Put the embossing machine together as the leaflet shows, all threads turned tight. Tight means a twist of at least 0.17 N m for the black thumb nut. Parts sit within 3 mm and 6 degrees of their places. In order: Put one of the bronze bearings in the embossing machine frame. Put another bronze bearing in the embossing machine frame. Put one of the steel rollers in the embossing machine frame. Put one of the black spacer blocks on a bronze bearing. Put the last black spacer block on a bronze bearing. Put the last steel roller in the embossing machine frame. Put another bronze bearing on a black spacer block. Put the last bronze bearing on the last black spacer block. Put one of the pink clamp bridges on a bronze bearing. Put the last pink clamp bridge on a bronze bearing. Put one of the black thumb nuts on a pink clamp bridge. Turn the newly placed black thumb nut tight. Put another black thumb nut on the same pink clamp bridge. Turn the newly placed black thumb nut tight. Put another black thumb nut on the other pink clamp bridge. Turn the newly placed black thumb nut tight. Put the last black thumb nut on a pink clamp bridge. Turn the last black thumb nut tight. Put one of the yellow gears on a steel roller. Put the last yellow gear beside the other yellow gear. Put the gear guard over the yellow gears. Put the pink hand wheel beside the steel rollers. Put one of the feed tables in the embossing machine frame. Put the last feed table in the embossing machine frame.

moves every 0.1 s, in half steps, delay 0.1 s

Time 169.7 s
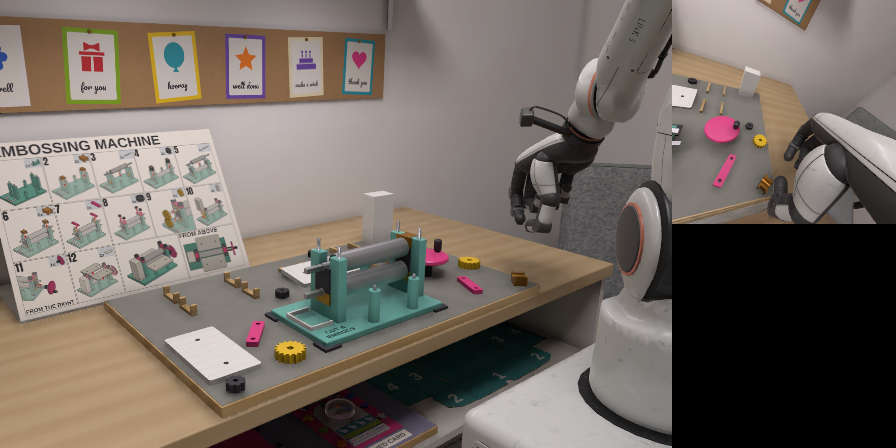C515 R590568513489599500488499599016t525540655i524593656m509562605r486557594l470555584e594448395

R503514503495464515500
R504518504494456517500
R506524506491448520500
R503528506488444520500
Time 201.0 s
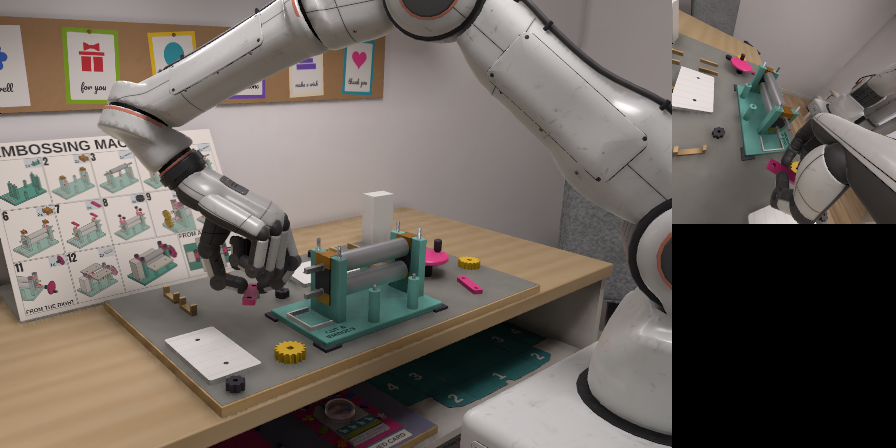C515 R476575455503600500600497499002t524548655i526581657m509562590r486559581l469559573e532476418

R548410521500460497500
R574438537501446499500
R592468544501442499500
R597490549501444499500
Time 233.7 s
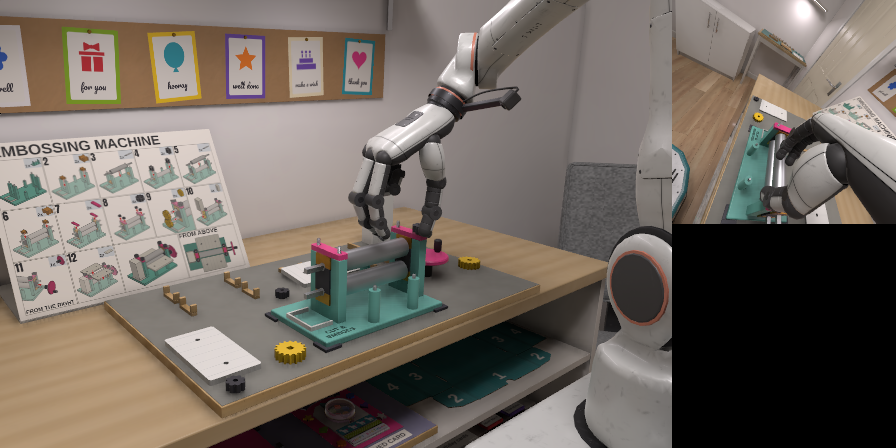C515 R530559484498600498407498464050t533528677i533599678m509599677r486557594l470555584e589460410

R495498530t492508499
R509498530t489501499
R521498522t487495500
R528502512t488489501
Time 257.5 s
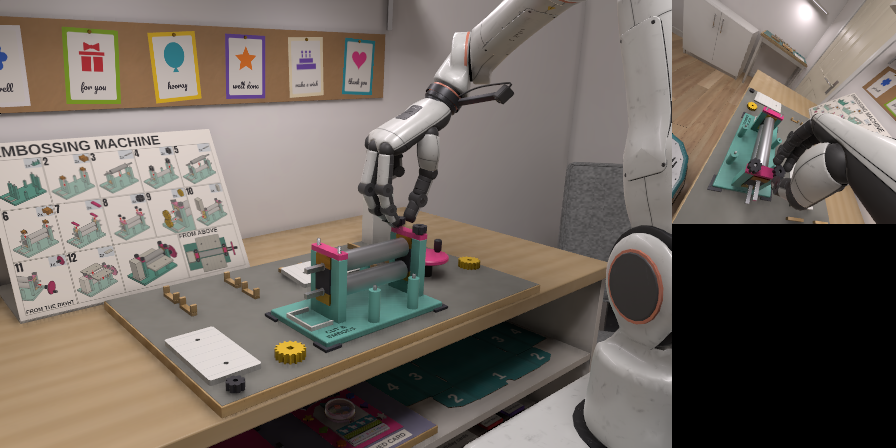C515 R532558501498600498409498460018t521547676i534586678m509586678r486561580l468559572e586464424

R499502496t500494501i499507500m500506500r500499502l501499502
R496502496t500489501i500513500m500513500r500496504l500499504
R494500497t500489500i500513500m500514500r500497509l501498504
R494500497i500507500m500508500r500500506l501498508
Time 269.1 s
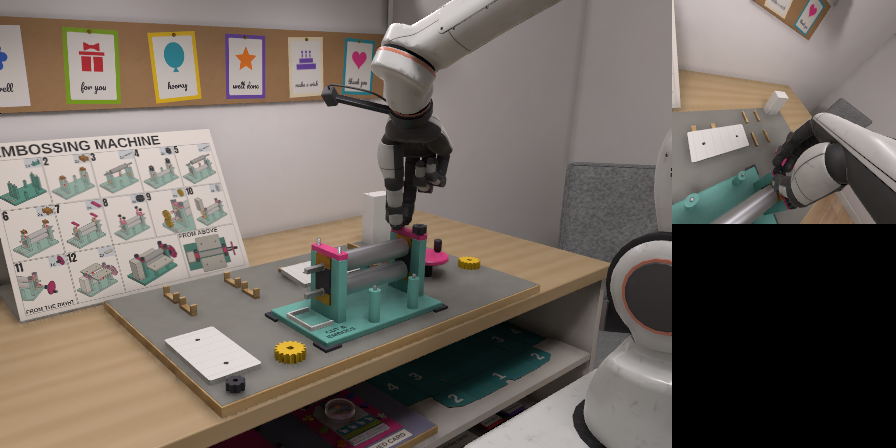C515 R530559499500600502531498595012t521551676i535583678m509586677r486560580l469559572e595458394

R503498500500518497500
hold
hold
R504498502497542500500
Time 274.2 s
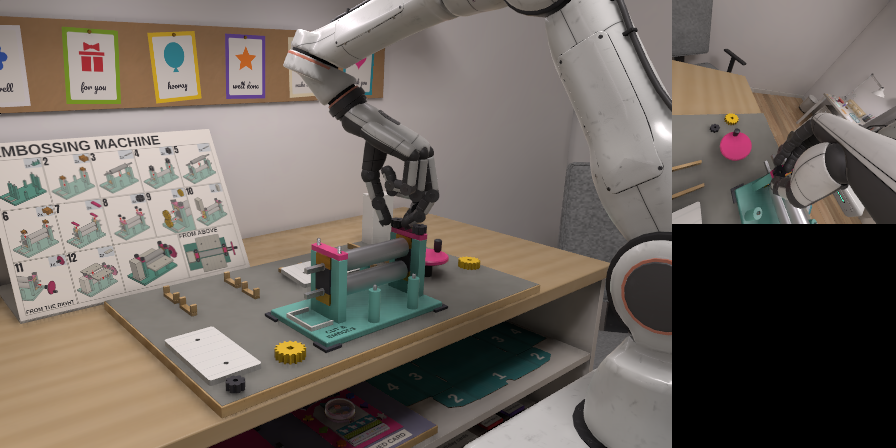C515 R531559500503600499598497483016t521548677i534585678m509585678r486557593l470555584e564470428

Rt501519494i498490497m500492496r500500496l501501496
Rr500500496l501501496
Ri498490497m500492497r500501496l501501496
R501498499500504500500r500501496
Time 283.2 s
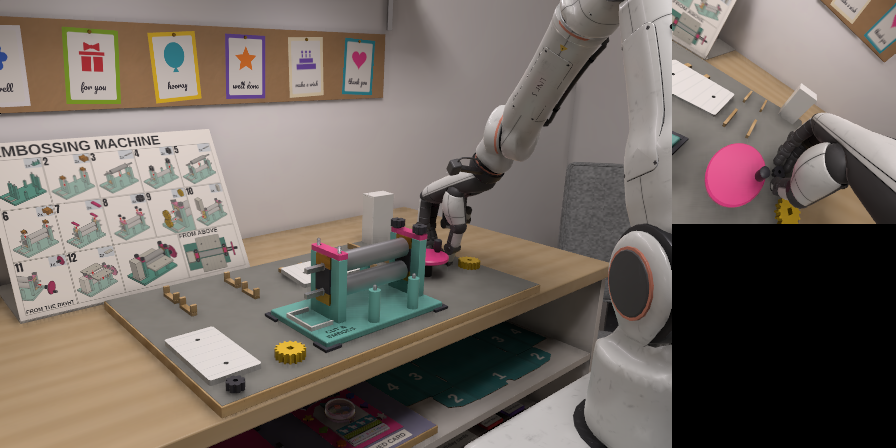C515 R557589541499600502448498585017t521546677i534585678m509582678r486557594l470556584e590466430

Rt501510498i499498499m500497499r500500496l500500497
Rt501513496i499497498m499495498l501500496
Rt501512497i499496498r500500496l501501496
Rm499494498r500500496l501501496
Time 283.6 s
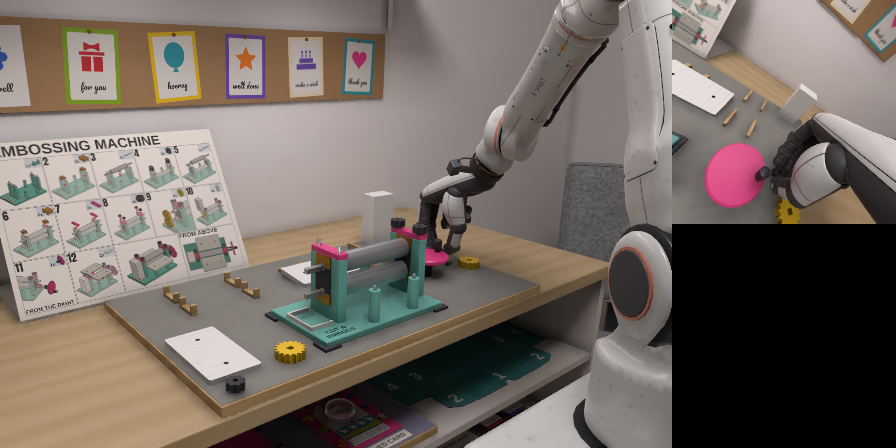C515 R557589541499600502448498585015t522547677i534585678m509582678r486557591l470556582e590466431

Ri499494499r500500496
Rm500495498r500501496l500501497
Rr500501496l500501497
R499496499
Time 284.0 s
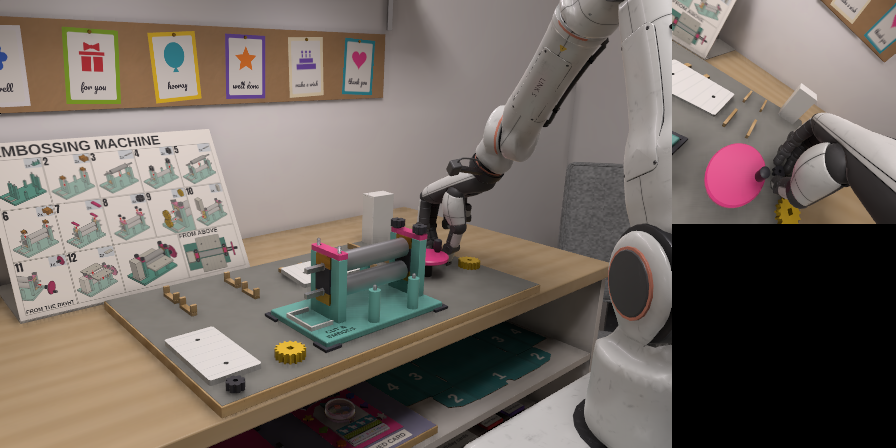C515 R557589541499600502448498585014t522548676i533585678m508582678r486557586l470557578e590466431

R499476499500494500500t500511497r500501496l500501497
R501450499500486500500
R503428500500474500500
R501418499500462500500r499502498l500501498
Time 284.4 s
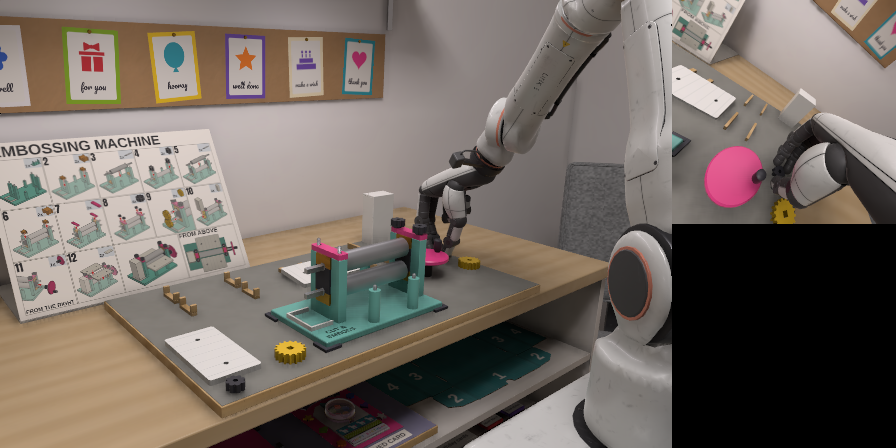C515 R557584541499600502444498583014t522548676i534585678m509582678r486558582l469558574e590465429

R500410497500452500500
R497408491499448501500
R484410471497444500500
R467420448497442500500
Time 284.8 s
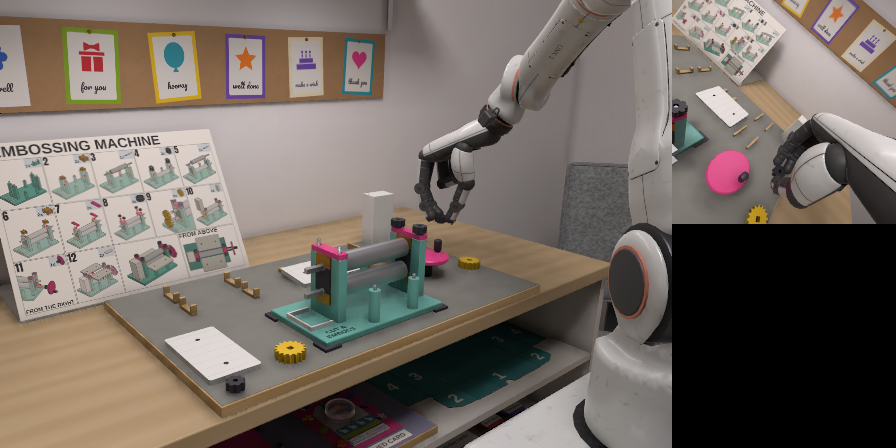C515 R556565541498600502420497559014t521548676i534585678m509582678r486560580l469559572e592464427

R453440428497442500500
R447458415497440500500
R441474410496440501500
R440484408496440501500
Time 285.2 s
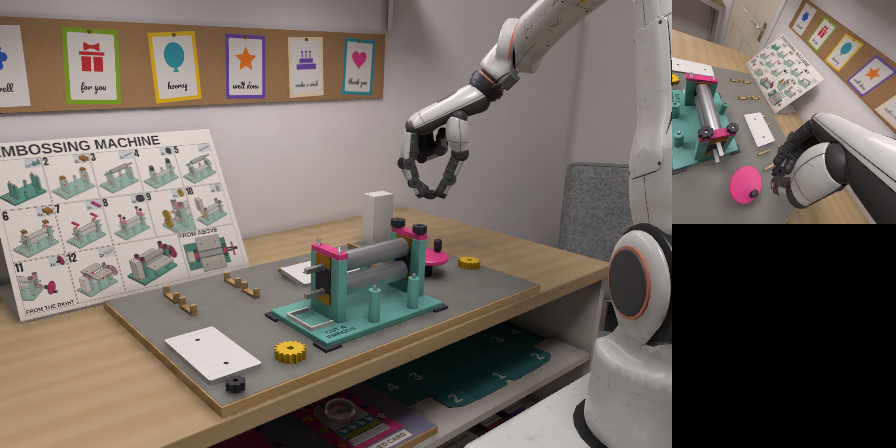C515 R547552526499600502402498519014t521548676i534585678m509582678r486560580l469559572e591463424

R441492407496438501500
R440496405496438501500
R440498408497440500500
R440498405496440498500
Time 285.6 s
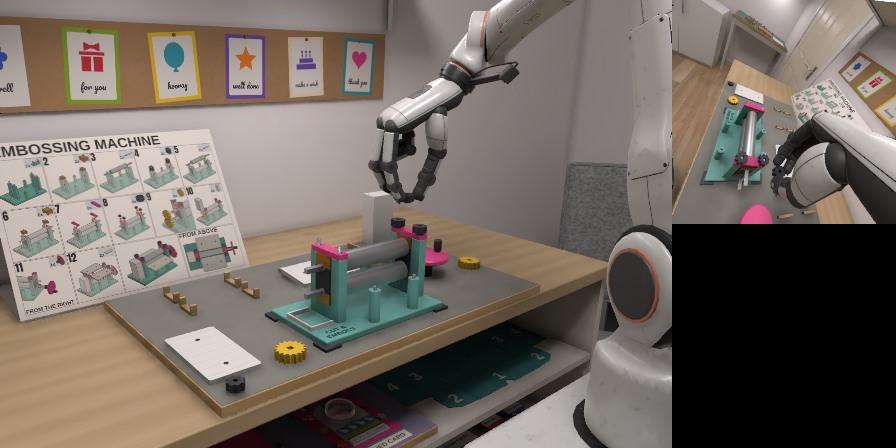C515 R534550506498600501404498473014t521548676i534585678m509582678r486560580l469559572e588463422

R438498404494438500500
R440500405496438501500
R440500405497440500500
R441500407496442498500
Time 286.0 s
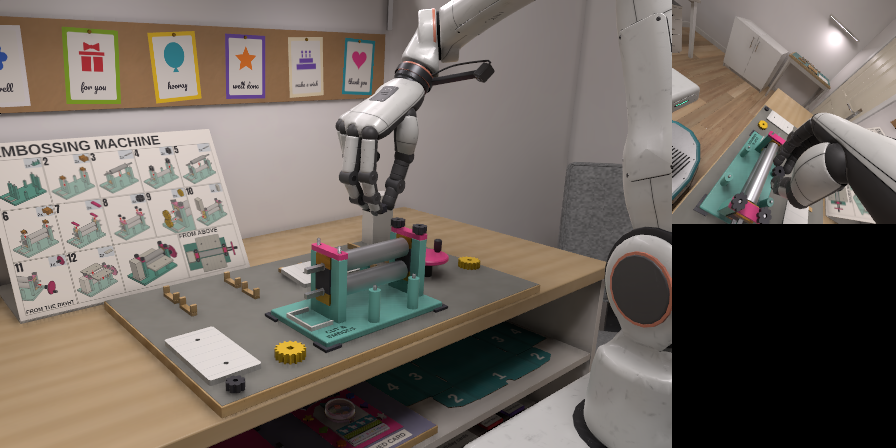C515 R521550486499600500426499432014t521548676i534585678m509582678r486560580l469559572e583463420

R444500413496444498500
R451506423497450500500
R468518450496466501500
R485528476496480501500t500510498i499494498r500501499
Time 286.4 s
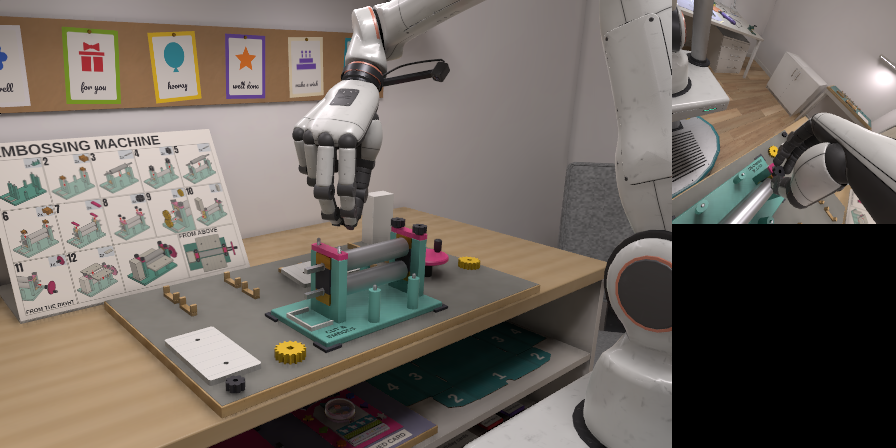C515 R509551467500600500460500408014t521548676i534585678m509582678r486560580l469559572e577463419

R497522491497490500500
hold
R503498500499500501500
R503498500
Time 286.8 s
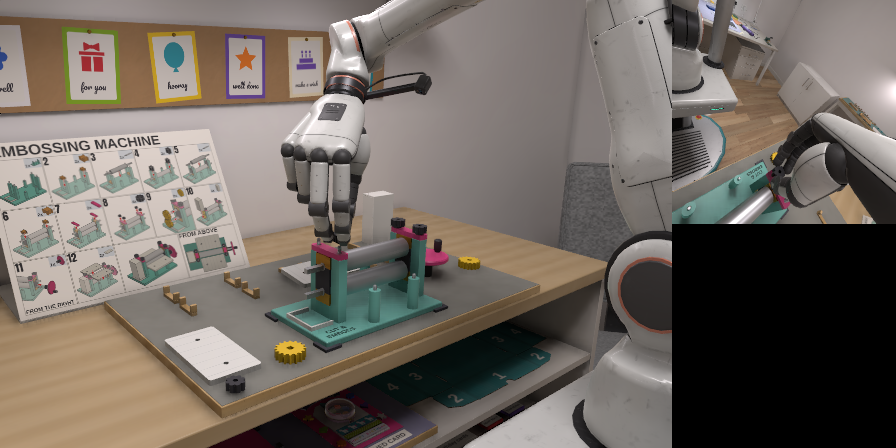C515 R506555464501600498469499405014t521547677i534584678m509582678r486561579l469559572e574464421

hold
R500500497502500496500
R500502497502502493500
R500504497502502496500
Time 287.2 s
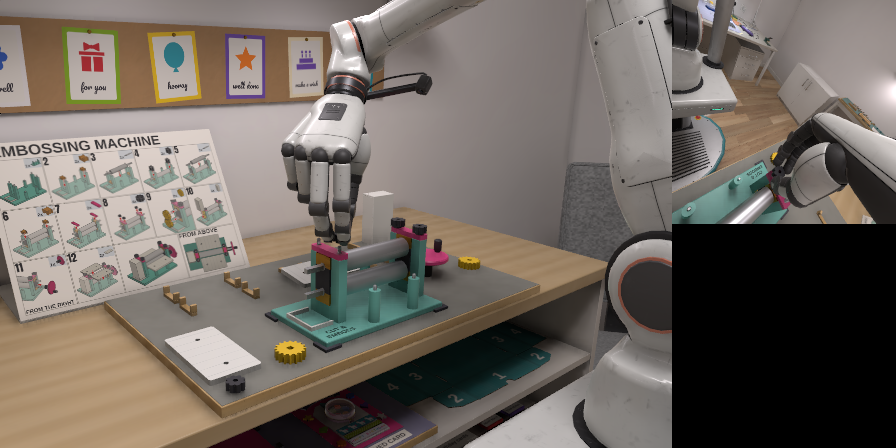C515 R506555464501600498469499405014t521547677i534584678m509582678r486561579l469559572e574464421

R501506499501500499500
R501508499
R501508499
R501508499
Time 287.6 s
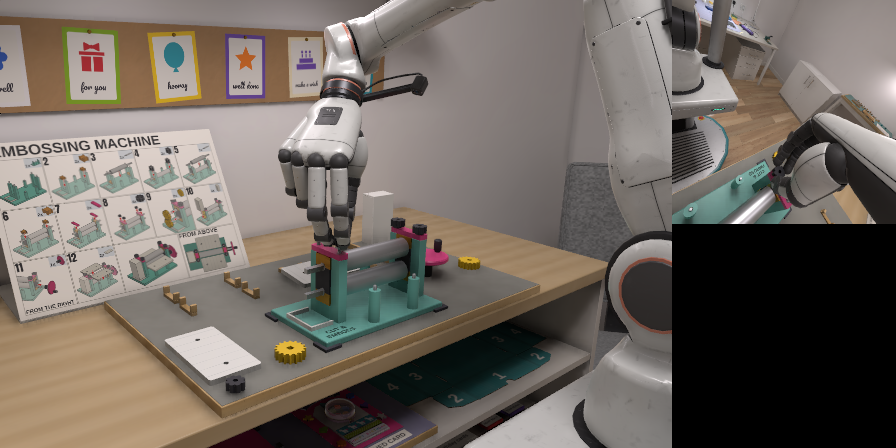C515 R506557464504600499468500405014t521547677i534584678m509582678r486561579l469559572e573465421

R501508499
hold
hold
R503498500
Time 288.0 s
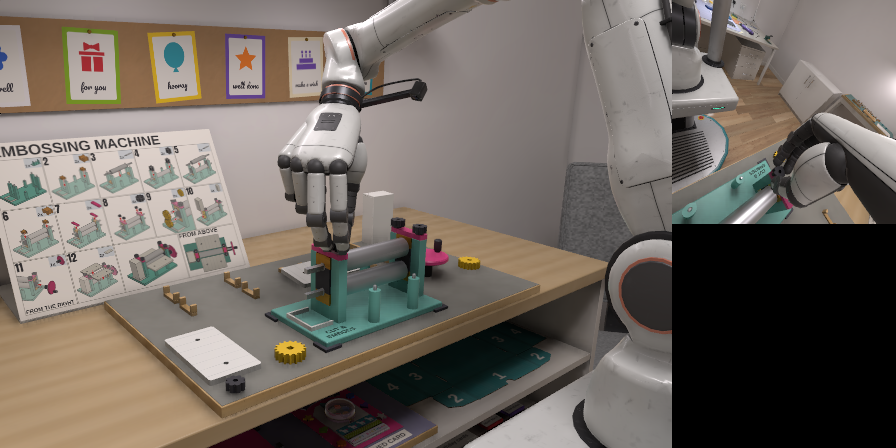C515 R506558464504600499468500405014t521547677i534584678m509582678r486561579l469559572e573465421

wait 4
R504498502
hold
hold
R507498502500528506500
R510500502498554510500
R511498500498562507500
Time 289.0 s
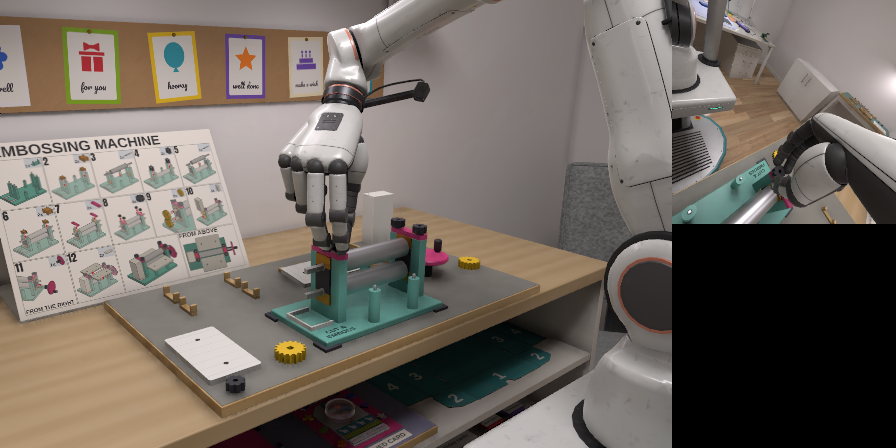C515 R506558464502600498461499408014t521548677i534584678m509582678r486561579l469559572e575464420

R508498500500560503500t502507498i499495498m500496498
R506498500501538501500t501502499i500498499m500498499
R507496502501514501500t501499500i500501500m500499500
Rt501498500i500501500m500500499
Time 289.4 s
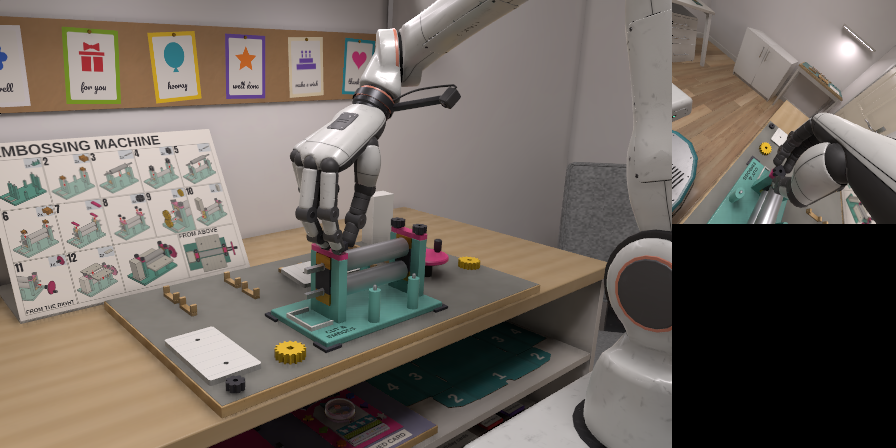C515 R507558464499600497428497430015t519548677i534585678m509584678r486561579l469559572e583461412

R506498500t501498500i500502500m500501499
R503500497t500497500i500502500m500501499
R500502497t500494500i499505500m500505499r500499502l500499502
R497502494t501490500i499510500m500512499r500496504
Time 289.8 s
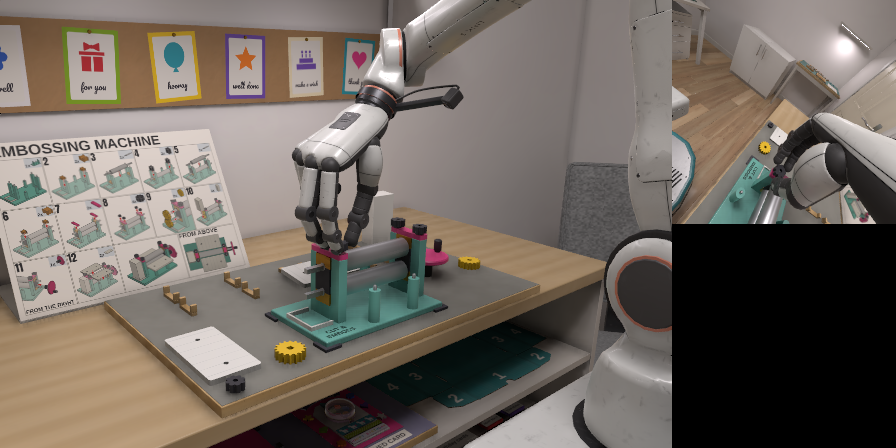C515 R507558464498600498428497431020t520546677i534588678m509587678r486561579l469559572e583460411

R497500494t501489500i500511500m500516500r500497509l501497507
R497500494i500507500m500509500r500499506l501498504
R497500494r500500504l501498508
R497500494r500500503
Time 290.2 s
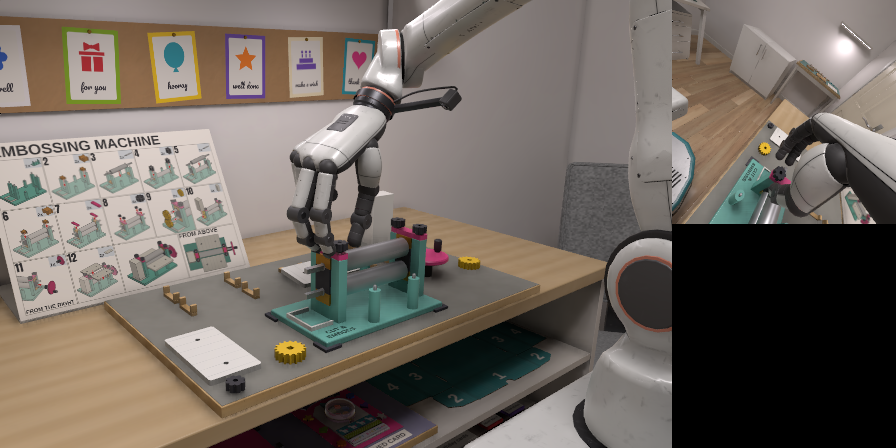C515 R506559463498600498428497431044t521535677i534599678m509601678r486557587l469557578e583460411

R496498496m500499500l501499506
R494498494r500500503
R496498493r500500503
R500498483r500500503
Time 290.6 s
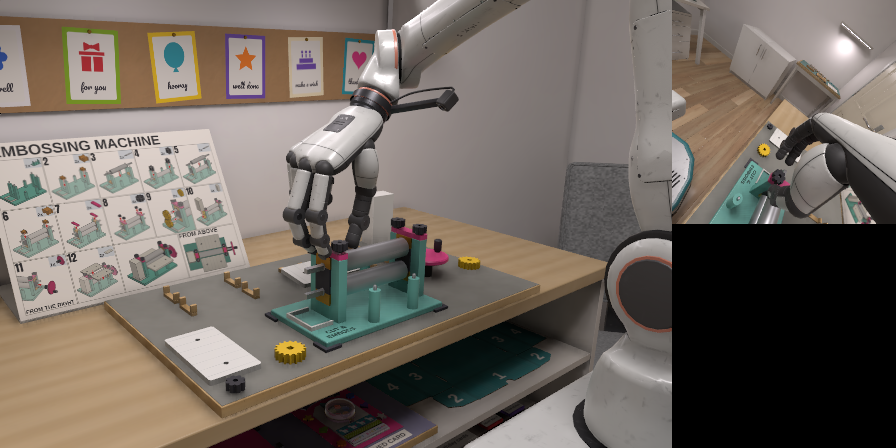C515 R505559462498600498428497431045t521533677i533599678m509600678r486557590l470555584e583460411

R501498475r500500503
R496500470t501501500
R489500471
R481498477t502507499
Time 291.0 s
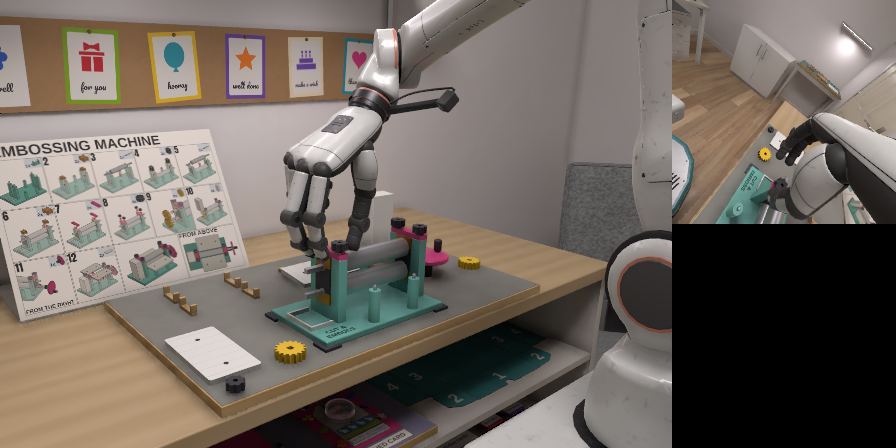C515 R505559458499600498428498431051t520527677i533599678m509600678r486557594l470555585e584460408

R473498484t500511499
R470500498t497513498
R473500512t493513498
R481498524t489509498
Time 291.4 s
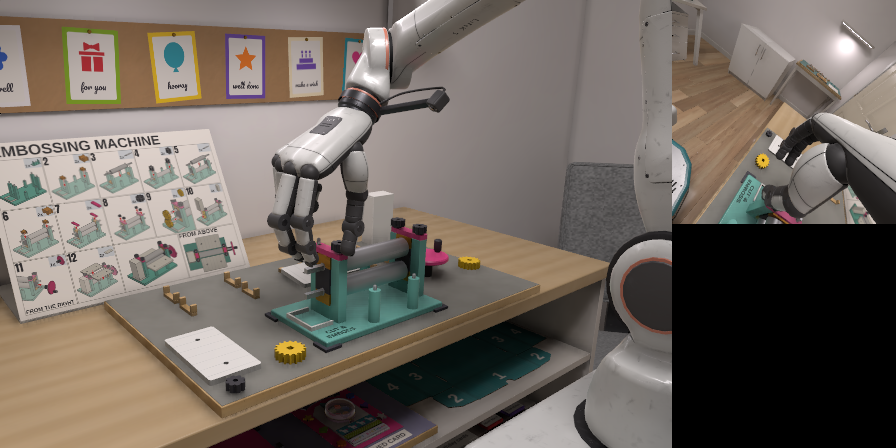C515 R500559454499600498427498432047t531531677i533599678m509600678r486557594l470555585e584460408

R492498532t486501499
R508500531t489494501
R519502523t493490502
R528500512t497487503
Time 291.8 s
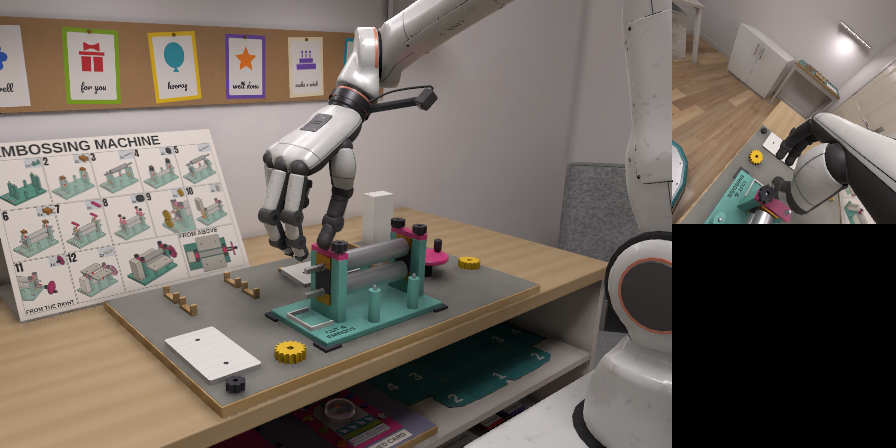C515 R498558459499600498427497431032t518546674i533599678m509600678r486557594l470555585e581461411

R531502501t502485503
R529504489t505486503
R523504478t509490502
R509502472t512497501
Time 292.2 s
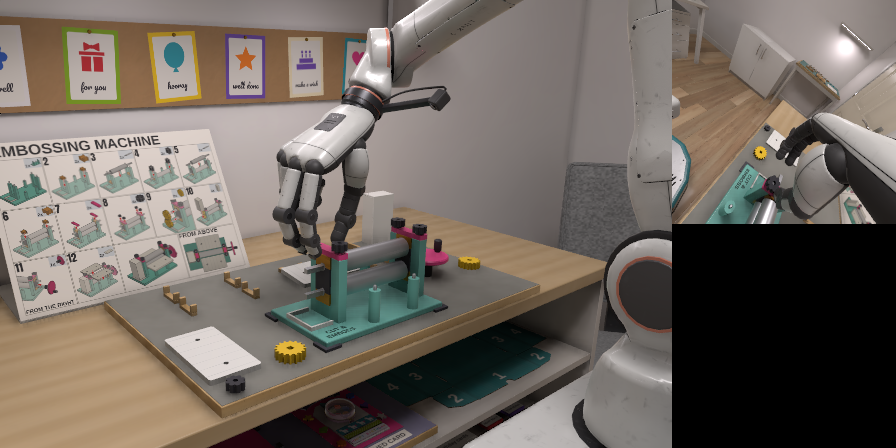C515 R502559460498600498428497431048t510530676i533599678m509600678r486557594l470555585e583460410

R496500470t512503500
R485498478t511508500
R476498487t507512499
R473498501t501515499
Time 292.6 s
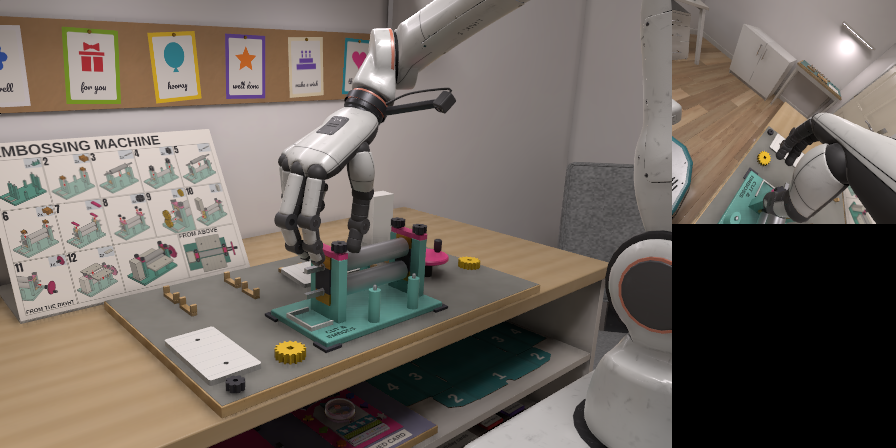C515 R503559455499600498428498431058t525520678i533599678m509600678r486557594l470555585e585460407

R474498511t496516498
R485498522t493511499
R492498530t491509499
R502498531t487506499
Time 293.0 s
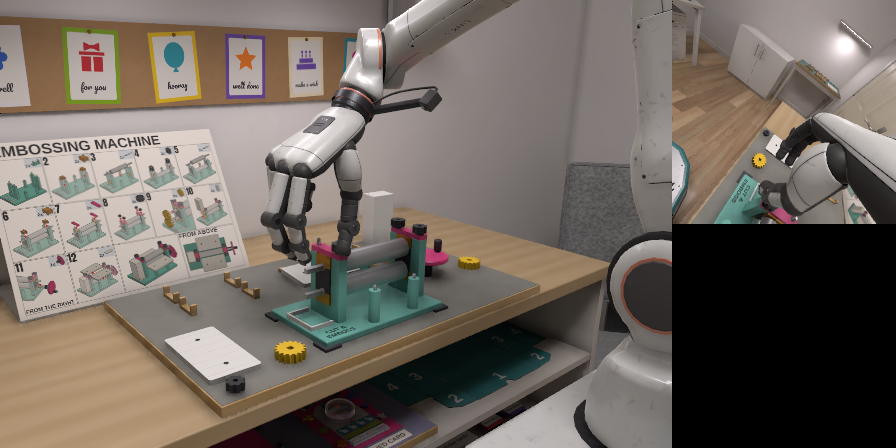C515 R499559456499600497427498432045t539534676i533599678m509600678r486557594l470555585e582460410

R511498529t481502500
R518498522t477497501
R520498512t474492502
R518500502t473487502
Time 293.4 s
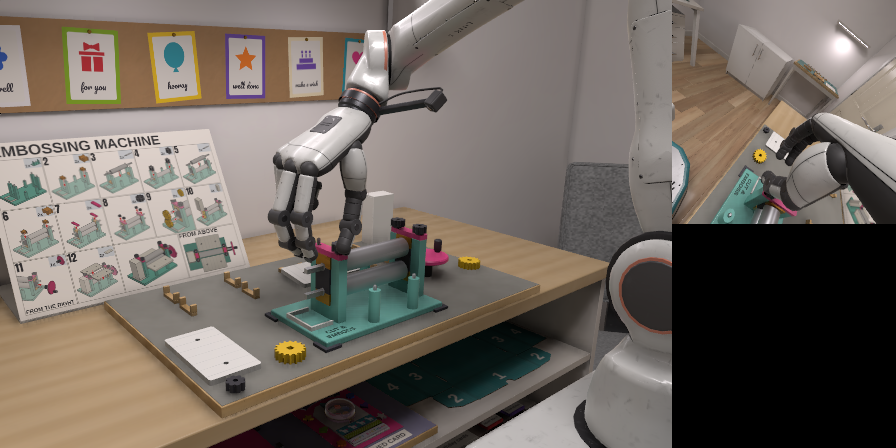C515 R501559459499600496426497433032t540546674i533599678m509600678r486557594l470555585e582460411

R513500493t473485501
R500502486t472490498
R488500481
R479500484
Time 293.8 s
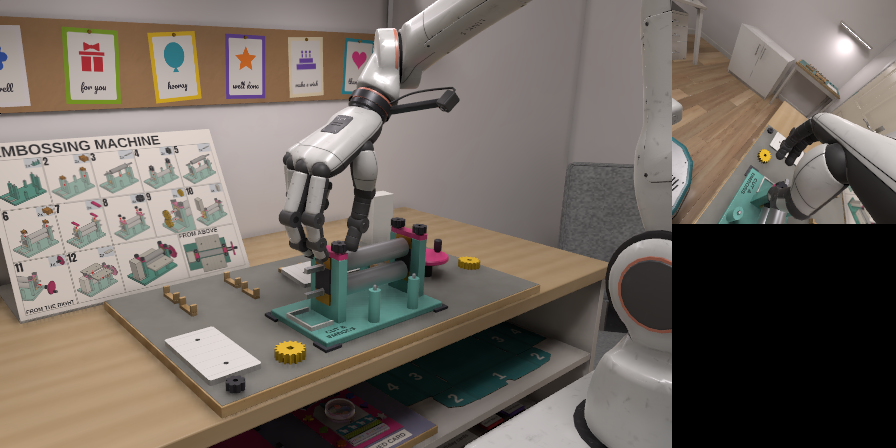C515 R504559457499600498427498432051t517527677i533599678m509600678r486557594l470555585e585460407

R471500489t493511498
R469500499t498519499
R476498507t504524499
R487498515t510522500
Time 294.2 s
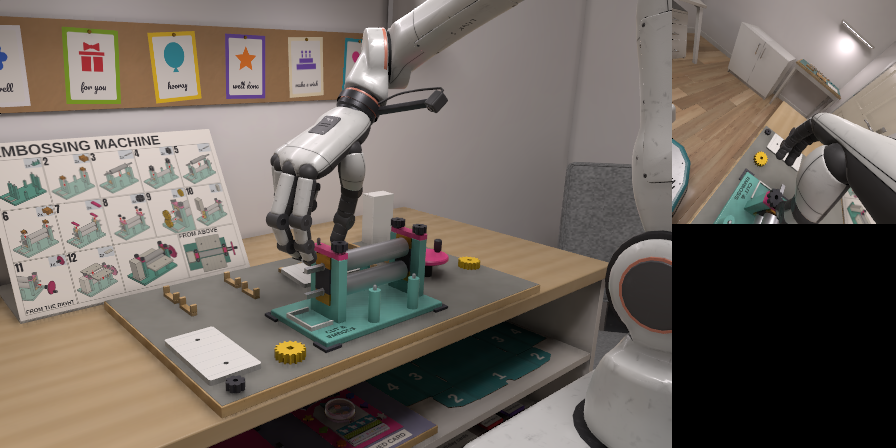C515 R499559456499600499427498431058t498521674i533599678m509600678r486557594l470555585e583460408

R500498523t515509501
R511498523t515498502
R519498517t512493502
R527500508t509491502
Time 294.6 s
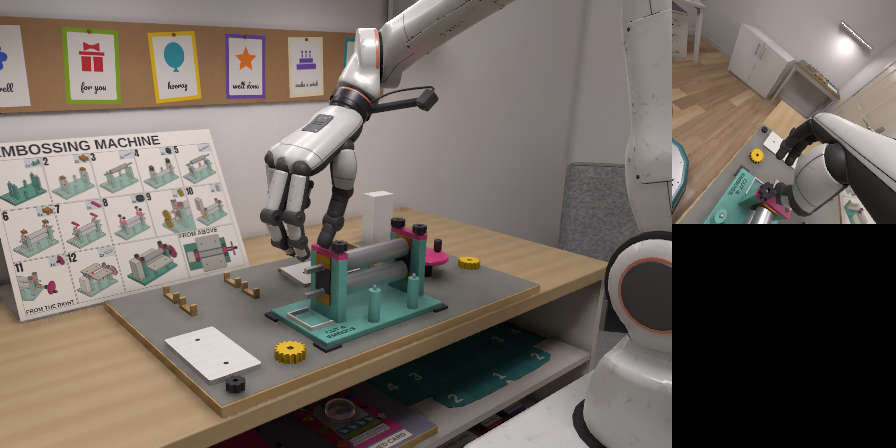C515 R498559460498600498428497431037t514542675i533599678m509600678r486557594l470555585e581461412

R531500495t509491502
R526500481t512493502
R518502472t513499501
R505500470t510504500
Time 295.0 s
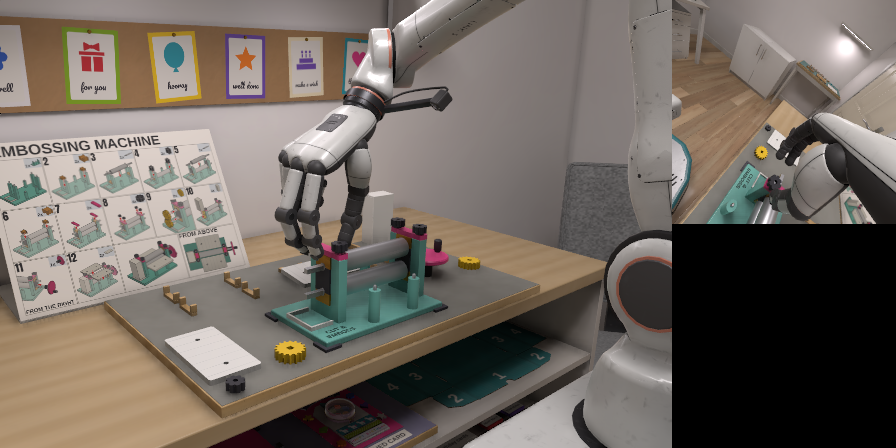C515 R503559460498600498428497431051t518527677i533599678m509600678r486557594l470555585e583460410

R492500474t506507499
R482498481t501507499
R475498491t498507499
R474498505t495507499
